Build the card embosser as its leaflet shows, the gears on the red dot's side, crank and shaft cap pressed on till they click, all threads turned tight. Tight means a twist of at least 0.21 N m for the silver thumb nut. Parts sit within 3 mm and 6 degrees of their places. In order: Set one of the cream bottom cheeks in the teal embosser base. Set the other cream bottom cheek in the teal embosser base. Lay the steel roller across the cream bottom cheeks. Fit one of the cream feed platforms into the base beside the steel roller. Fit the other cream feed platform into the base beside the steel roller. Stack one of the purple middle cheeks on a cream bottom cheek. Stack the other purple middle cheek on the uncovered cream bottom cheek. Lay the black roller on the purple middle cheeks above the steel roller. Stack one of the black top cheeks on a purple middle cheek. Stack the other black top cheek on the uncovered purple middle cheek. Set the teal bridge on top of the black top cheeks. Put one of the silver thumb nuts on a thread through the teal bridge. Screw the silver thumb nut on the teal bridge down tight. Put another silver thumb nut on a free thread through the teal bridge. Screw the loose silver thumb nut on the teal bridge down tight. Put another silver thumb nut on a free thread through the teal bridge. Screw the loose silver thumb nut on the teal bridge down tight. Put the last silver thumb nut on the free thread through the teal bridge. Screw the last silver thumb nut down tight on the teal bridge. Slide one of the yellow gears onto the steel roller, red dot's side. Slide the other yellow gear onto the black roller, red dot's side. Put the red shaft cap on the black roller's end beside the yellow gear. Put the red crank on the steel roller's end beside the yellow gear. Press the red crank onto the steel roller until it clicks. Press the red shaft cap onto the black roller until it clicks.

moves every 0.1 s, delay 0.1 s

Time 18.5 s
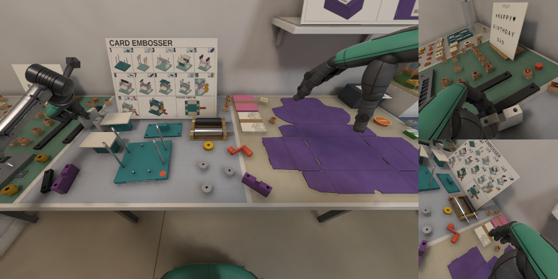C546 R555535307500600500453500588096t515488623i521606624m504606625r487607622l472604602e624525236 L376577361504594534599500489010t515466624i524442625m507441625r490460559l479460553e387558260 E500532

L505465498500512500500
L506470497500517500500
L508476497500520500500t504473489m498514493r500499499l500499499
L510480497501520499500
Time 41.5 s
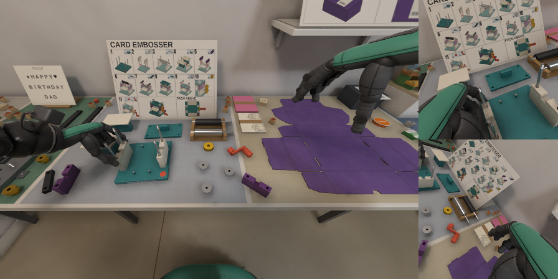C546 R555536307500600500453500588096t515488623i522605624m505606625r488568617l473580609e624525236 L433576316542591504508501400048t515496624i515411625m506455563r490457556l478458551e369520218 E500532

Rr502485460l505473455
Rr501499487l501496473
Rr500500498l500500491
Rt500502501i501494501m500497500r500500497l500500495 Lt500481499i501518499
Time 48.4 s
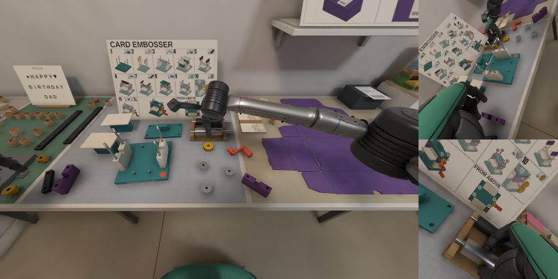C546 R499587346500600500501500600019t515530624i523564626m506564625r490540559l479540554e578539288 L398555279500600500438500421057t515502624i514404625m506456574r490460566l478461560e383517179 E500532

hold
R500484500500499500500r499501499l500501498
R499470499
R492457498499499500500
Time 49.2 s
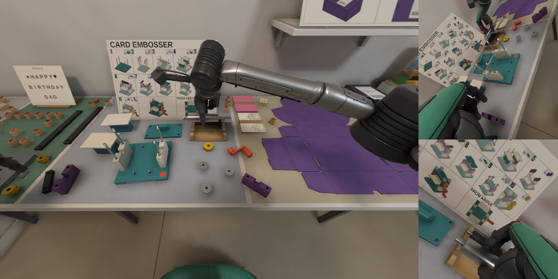C546 R492567344500600496500504600019t515530624i523564626m506564625r490542556l478542551e572530291 L398555279500600500439500421057t515502624i514404625m506456574r490460566l478461560e383517179 E500532

R457473480494498500500
R456476477494498500500
R456479474495498500500e458491500
R456483472495498500500e459491497
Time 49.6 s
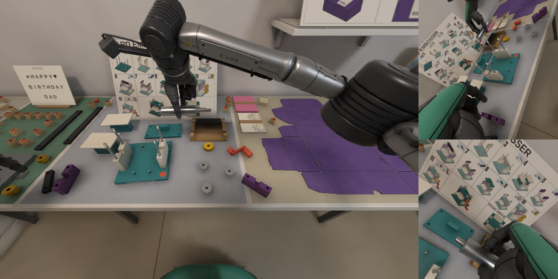C546 R475556336500599487497513599019t515530624i523564626m506564625r490542556l478542551e555524293 L398555279500600500438500421057t515502624i514404625m506456574r490460566l478461560e383517179 E500532

R457488470494498500500e462482494
R458495468494497499500e464474491
R461506469494497499500e469474489
R471523477495498500500e478485492
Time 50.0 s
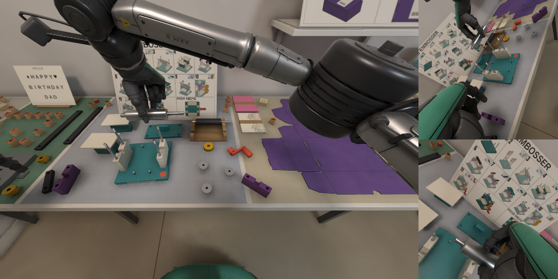C546 R456552324501598479494521598019t515530624i523564626m506564625r490542556l478542551e539517291 L398555279500600500438500421057t515502624i514404625m506456574r490460566l478461560e383517179 E500532

R484536487497499500500e490500497
R495538494e499509501
R500530498t504532487i498480493
R501516500
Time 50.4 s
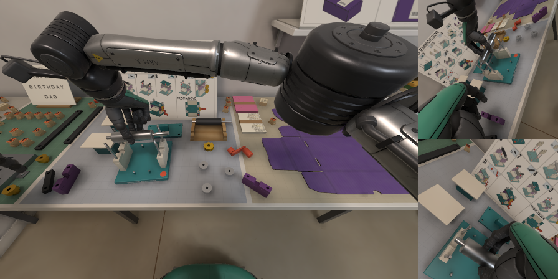C546 R448565318503597474493526596019t515530624i523564626m506564625r490542556l478542551e533515289 L398555279500600500439500421057t515502624i514404625m506456574r490460566l478461560e383517179 E500532

R500505500
hold
hold
hold
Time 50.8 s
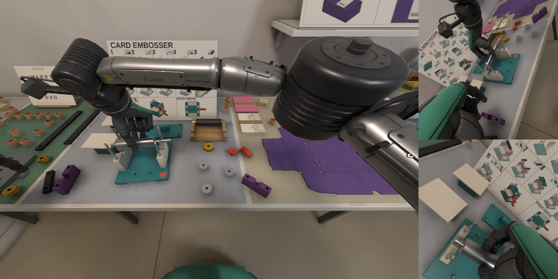C546 R448570318502597474492526596019t515530624i525563626m506565625r490542556l478542551e533517290 L398556279500600500438500421057t515502624i514404625m506456574r490460566l478461560e383517179 E500532

hold
R501498500
R501499500
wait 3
R500499500
R501501500500501500500
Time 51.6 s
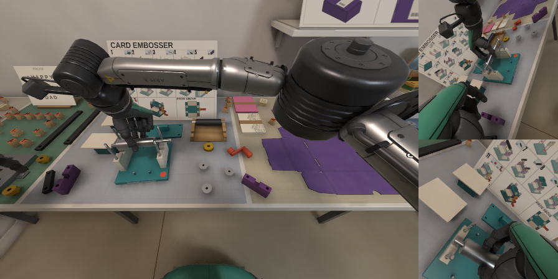C546 R448570318502597474492526596019t515530624i525563626m506565625r490542556l478542551e533517290 L398556279500600500438500421057t515502624i514404625m506456574r490460566l478461560e383517179 E500532

R501503500
R501503500500501500500
R501503500500501500500
R501504500
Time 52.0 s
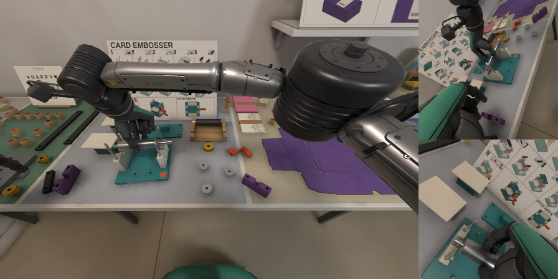C546 R448572318502597474494526596019t515530624i525563626m506565625r490542556l478542551e533518290 L398556279500600500438500421057t515502624i514404625m506456574r490460566l478461560e383517179 E500532

R501504500500501499500
R500504500
R500503500501501500500
R500502500501501500500
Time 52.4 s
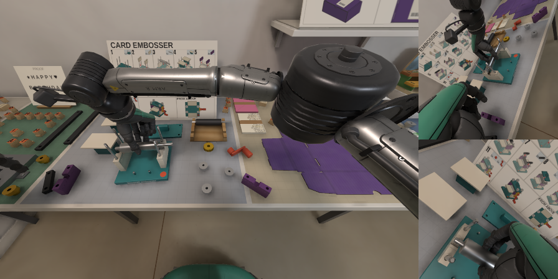C546 R448574318502597474495526596019t515530624i525563626m506565625r490542556l478542551e533519290 L398556279500600500438500421057t515502624i514404625m506456574r490460566l478461560e383517179 E500532

R501502500500501500500
R501502499
R500502500
R500502500
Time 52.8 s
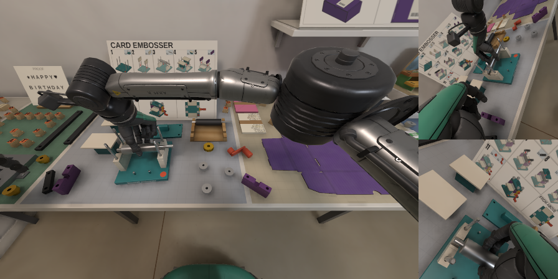C546 R449576318502597474496526597019t515530624i525563626m506565625r490542556l478542551e533520290 L398556279500600500438500421057t515502624i514404625m506456574r490460566l478461560e383517179 E500532

R500503499t505532487i496480492m499484493
R501504499
hold
R501500500
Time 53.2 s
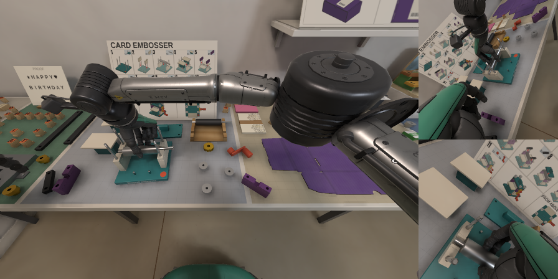C546 R449578318502597474496526597019t515530624i524563626m506564625r490542556l478542551e533521290 L398556279500600500438500421057t515502624i514404625m506456574r490460566l478461560e383517179 E500532

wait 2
R500498500
R500500500t503517495i498489497m500492497 Lt500505500i501495500
Rt500501500i500499500m500499500 Lt500508499i501492499
Rt500499500i500501500m500501500
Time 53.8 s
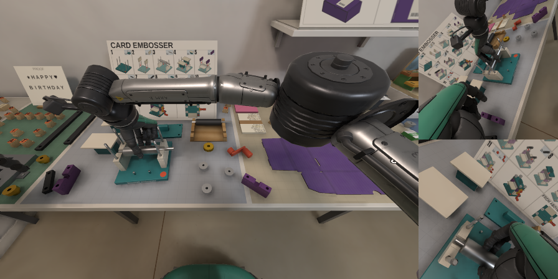C546 R449579318502597474496526597019t515529624i524563626m506564625r490542556l478542551e533521290 L398556279500600500438500421059t515504624i515403625m506456574r490460566l478461560e383517179 E500532

Rt500499500i500502500m500502500
Rt500499500i500502500m500502500
Rt500498500i500503500m500503500
Rt500493500i500507500m500507500r500500503l500500502
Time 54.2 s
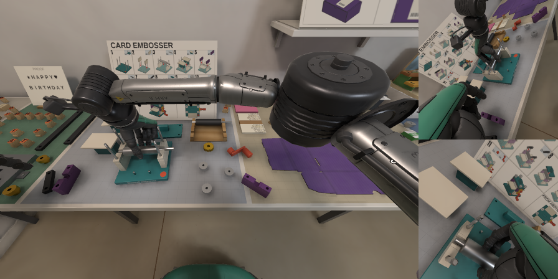C546 R449579318502597474496526597025t515527624i524566626m506567625r490542556l478542551e533521290 L398556279500600500438500421069t515510623i515396624m506456574r490460566l478461560e383517179 E500532

Rt500494500i500506499m500505500r500499504l500499503 L500499500
Rr500497504l501497504
Rt501499500r500499505l501498505
R500491500l500500503 L501500503500502500500
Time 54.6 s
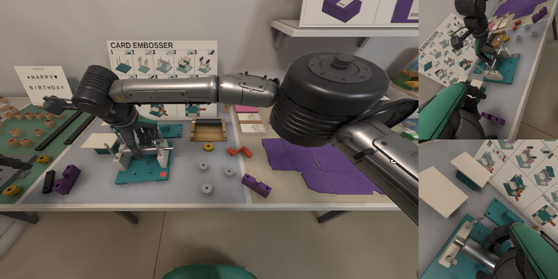C546 R449579318502597474496526597036t514521624i524572625m506572625r490540560l478539555e533521290 L398555279500600500438500421069t515510623i515396624m506456574r490460566l478461560e383517179 E500532

R500477500r500500504l500500503 L502502509500505500500
R500461500r500500502 L504504515500507500500
R500450500r500500502 L505505519500509500500
R507446499501499500500l501500502 L505505521500511500500
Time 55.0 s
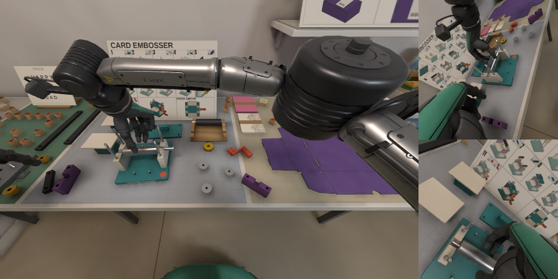C546 R449568318502597475496525597036t515521624i524572625m506572625r490540565l478539558e533517290 L399557283500600500433500426069t515510623i515396624m506456574r490460566l478461560e380517183 E500532

R517448498502496500500r500500501e517471497 L505505522500512501500
R532458497503495501500e535471500 L506505522500511501500
R545471495503493501500e550479501 L506504522501511500500
R554483495503493501500 L506504522501511500500
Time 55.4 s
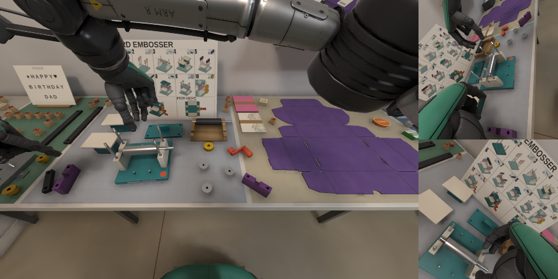C546 R458548317502598478491522597036t515521624i524572625m506572625r490541566l479539560e540506288 L401558292500600500422500438069t515510623i515396624m506456574r490460566l478461560e374519196 E500532

R558490495503493501500 L506505522500511500500
R559494494503493501500 L506506521500511500500
R559497494503493501500 L505505521500511500500
R559498495503494501500 L505504522500511500500
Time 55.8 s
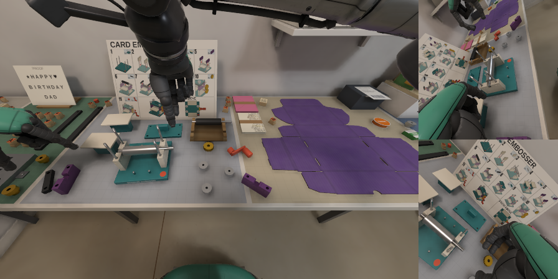C546 R478544315502598483482517597036t515521624i524572625m506572625r490541566l479539560e566503287 L403561300500600500414500450069t515510623i515396624m506456574r490460566l478461560e370522209 E500532

R559497495503494501500e559517481 L505505522500511500500
R559497495503494500500e557517476 L505505521501511500500
R558496495503493500500 L505505521501511500500
R558494494503493500500 L505505522500511500500
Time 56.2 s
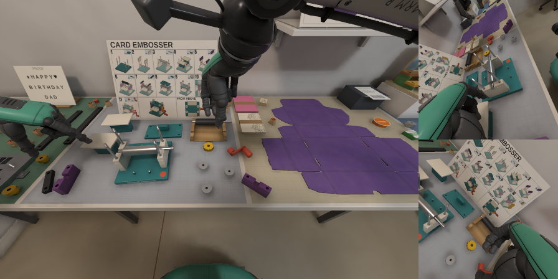C546 R505543312502599489472511595036t515521624i524572625m506572625r490541566l479539560e590510279 L405563310500600500406500466069t515510623i515396624m506456574r490460566l478461560e369526223 E500532

R558493494503493501500 L506506522500511500500
R558490495503493501500 L506505522500511500500
R558489495504494501500 L505505521500511501500
R557489494504494501500 L505505521501511501500
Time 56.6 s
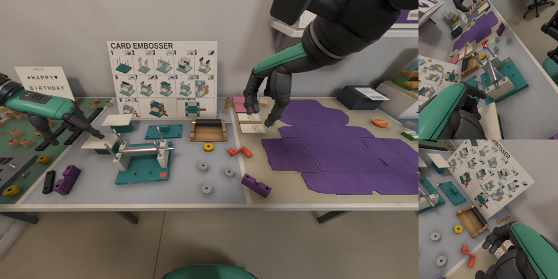C546 R529540310501600494462506592036t515521624i524572625m506572625r490541566l479539560e611516262 L408566320500600499402500482069t515510623i515396624m506456574r490460566l478461560e370531236 E500532

R556490494503493500500 L505504521501511500500
R550492495503494500500 L504504519500510500500
R541494496502495500500 L503504516500508500500
R528497497501497500500 L502503510500505500500
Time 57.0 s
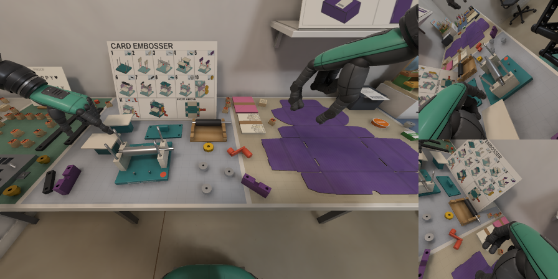C546 R548536308500600499455501589036t515521624i524572625m506572625r490541566l479539560e622522241 L409567327500600500400500495069t515510623i515396624m506456574r490460566l478461560e374534249 E500532

R513498499
L500499501
R499500500500500500500
L500500500
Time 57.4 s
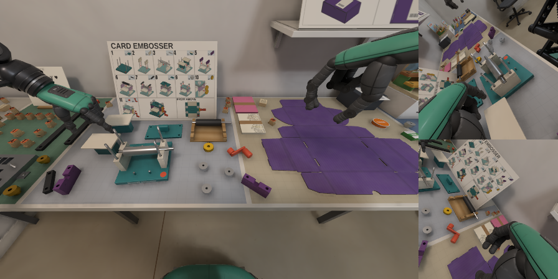C546 R556536307500600500453500588036t515521624i524572625m506572625r490541566l479539560e624524235 L410568330500600500400500499069t515510623i515396624m506456574r490460566l478461560e376535253 E500532

R500500500
hold
hold
R499500500
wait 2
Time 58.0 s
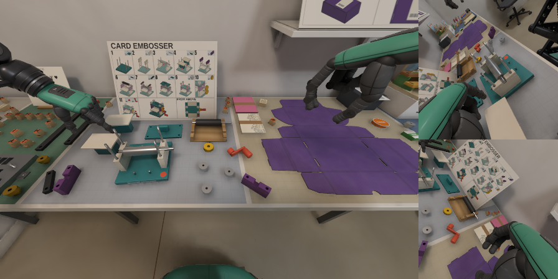C546 R556536307500600500453500588036t515521624i524572625m506572625r490541566l479539560e624524235 L410568330500600500400500499069t515510623i515396624m506456574r490460566l478461560e376535253 E500532

hold
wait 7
L501509499500501500500
L502519498500502500500
L501524498
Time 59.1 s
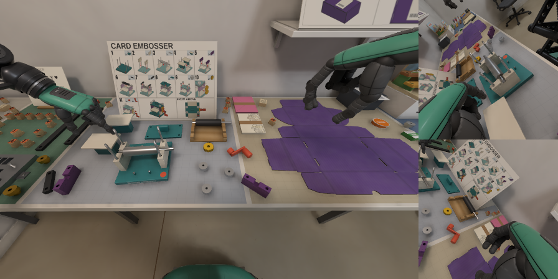C546 R555536307500600500453500588036t515521624i524572625m506572625r490541566l479539560e624524235 L410571330500600500400500500069t515510623i515396624m506456574r490460566l478461560e376536253 E500532

L500521499
L500513500
L500505500
hold
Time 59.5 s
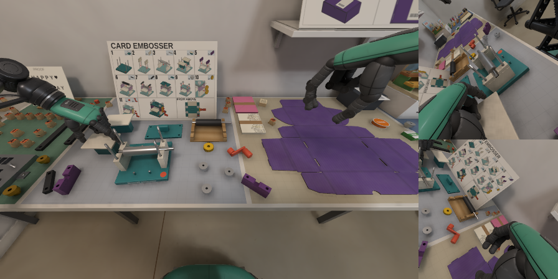C546 R555536307500600500453500588036t515521624i524572625m506572625r490541566l479539560e624524235 L410578330500600500400500501069t515510623i515396624m506456574r490460566l478461560e376538252 E500532

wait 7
Lt500494501i500506501
Lt500491501i500509501
Li500507501
Lt500490502i500510502r500500499
Lt500480503i500520503m500500497r500500497l501500497
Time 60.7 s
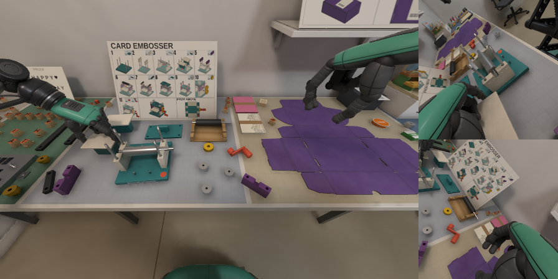C546 R555536307500600500453500588036t515521624i524572625m506572625r490541566l479539560e624524235 L410578330500600500400500501064t515507624i515400624m506456574r490460566l478461560e376538252 E500532

Lt501470502i501531502
Lm500500497r500500497
Lt501469501i501531501m500500497r500500497l501500497
Lm500500497
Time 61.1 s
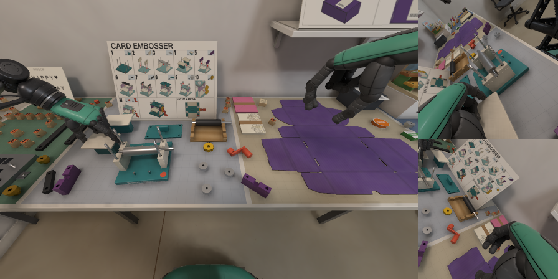C546 R555536307500600500453500588036t515521624i524572625m506572625r490541566l479539560e624524235 L410578330500600500400500501062t515506624i515401625m506456571r490460563l479461557e376538252 E500532

Lm500500497r500500497
Lt500470501m500500497r500500497l500500498
L500498500
L500488500m500500497r500499497l500499498
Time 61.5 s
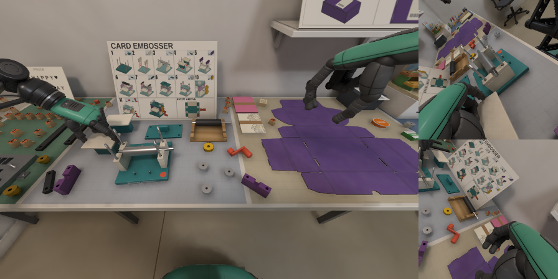C546 R555536307500600500453500588036t515521624i524572625m506572625r490541566l479539560e624524235 L410578330500600500400500501062t515506624i515401625m506456567r490460560l479461554e376538252 E500532

L500474502
L503462509
L507456516500498500500m500499498r500499499l500499499e509489521
L520461520500497499500e512489524
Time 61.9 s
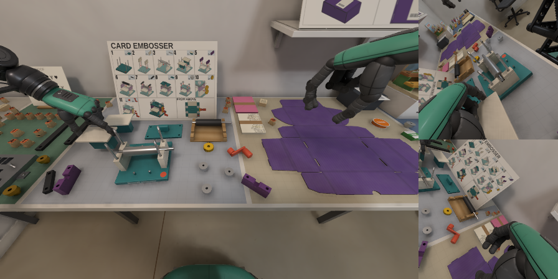C546 R555536307500600500453500588036t515521624i524572625m506572625r490541566l479539560e624524235 L411569331500600500400500501062t515506624i515401625m506456564r490459557l479460552e377536255 E500532

L534471518500497499500
L546481508500497500500r499499499l500499499
L550489496
L552492487501498500500
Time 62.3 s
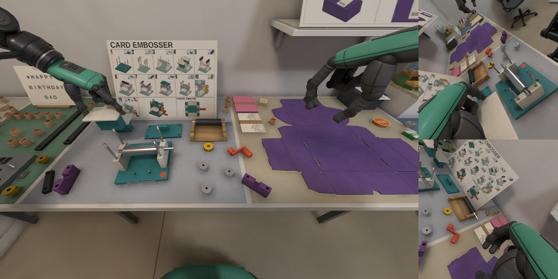C546 R555535307500600500453500588036t515521624i524572625m506572625r490541566l479539560e624523235 L423556337501600500400501497063t515506624i515401625m506455563r490458557l478459551e382533263 E500532

L550496484e499499499
L540510485501498500500
L528526488
L515533493
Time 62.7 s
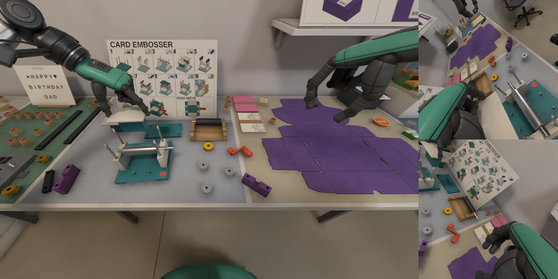C546 R555535307500600500453500588036t515521624i524572625m506572625r490541566l479539560e624523235 L443555331500600501400500494063t515506624i515401625m506455563r490458556l478458551e382533263 E500532

L505530497
L500519500
hold
L500500500
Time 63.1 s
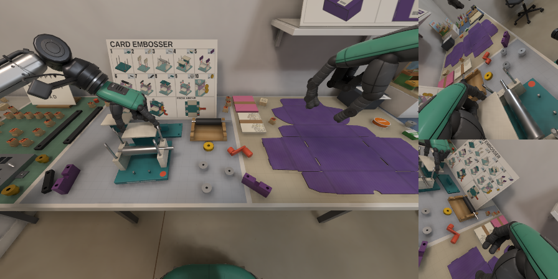C546 R555535307500600500453500588036t515521624i524572625m506572625r490541566l479539560e624523235 L447567329500600501400501494063t515506624i515401625m506455563r490458556l478458551e381536261 E500532

hold
hold
L500501500500499500500
L499503500
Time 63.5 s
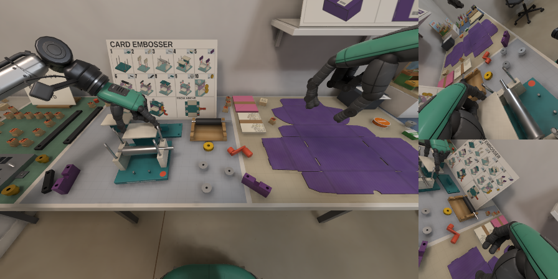C546 R555535307500600500453500588036t515521624i524572625m506572625r490541566l479539560e624523235 L447567330501600501400501494063t515506624i515401625m506455563r490458556l478458551e381537261 E500532

L499505500501499500500
L499505500
L500504499
L500503499
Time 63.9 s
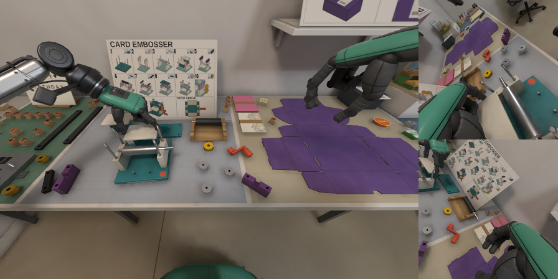C546 R555535307500600500453500588036t515521624i524572625m506572625r490541566l479539560e624523235 L447569330501600502400501492063t515506624i515401625m506455563r490458556l478458551e380537260 E500532

L500503500
L500504500
L500504500
L500505500
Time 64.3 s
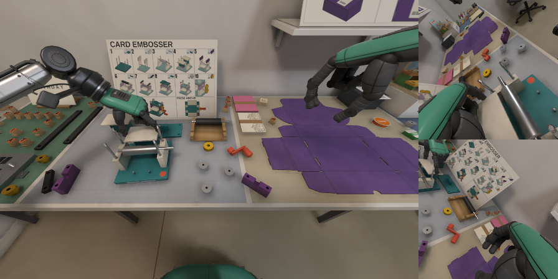C546 R555535307500600500453500588036t515521624i524572625m506572625r490541566l479539560e624523235 L447571330501600502400501492063t515506624i515401625m506455563r490458556l478458551e380538260 E500532

L500505500
L500504499
L500502499
hold
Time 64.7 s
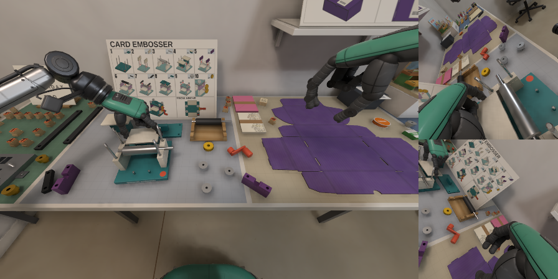C546 R555535307500600500453500588036t515521624i524572625m506572625r490541566l479539560e624523235 L447573330501600502400501492063t515506624i515401625m506455563r490458556l478458551e380538260 E500532

L500500500
hold
Lt500476502i502525502r500499500
Lt500491502i501509502
Lt500501500i500499500r500501500
Lt500501500r500501500
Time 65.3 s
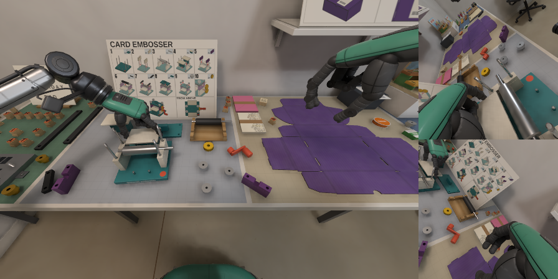C546 R555535307500600500453500588036t515521624i524572625m506572625r490541566l479539560e624523235 L446573330501600502400501492063t515506624i516401625m506455563r490457556l478458551e380538260 E500532

Lt500501500i499498500
Lt500501500
Lt500503499i500496499m500500501r500500501l500500501
Li500498499m500501505r500500503l500502503
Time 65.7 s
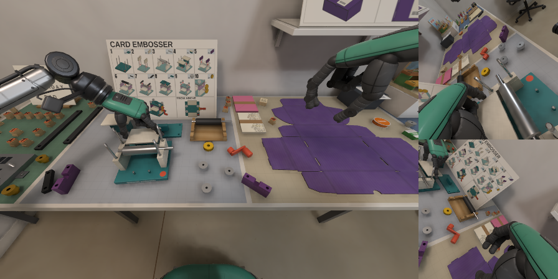C546 R555535307500600500453500588036t515521624i524572625m506572625r490541566l479539560e624523235 L447573330501600502400501492068t515509624i515397625m506455563r490458556l478458551e380538260 E500532

L500500500i500499500m500502507r500501503l501503504
Lt501500500m500502508r500501507l500501504
Lm500500506r500501505l501500503
Lm500499504l500500502
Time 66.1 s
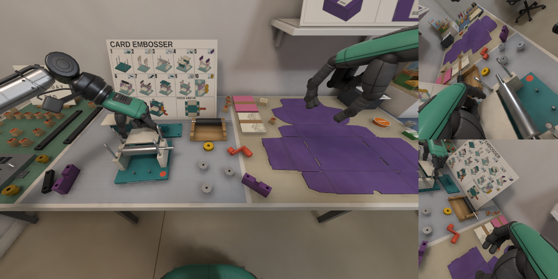C546 R555535307500600500453500588036t515521624i524572625m506572625r490541566l479539560e624523235 L446573330501600502400501492070t515511623i515395624m506457571r490459562l478460555e380538260 E500532

Lr500500502l500500502
Lr500500502l500500502
Lm500500501r500500502
Ll501500502
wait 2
Ll500501501
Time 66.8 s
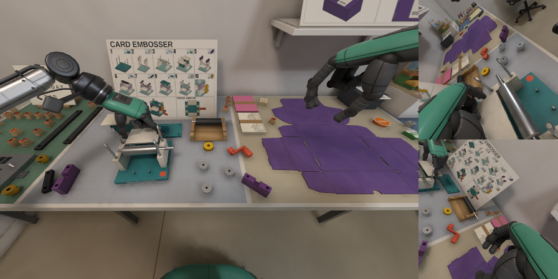C546 R555535307500600500453500588036t515521624i524572625m506572625r490541566l479539560e624523235 L447573330501600502400501492070t515511623i515396624m506456574r490460566l478461560e380538260 E500532

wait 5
L500498500
L500488500
L500474500
L500461500
L499454500501500500500e503484507
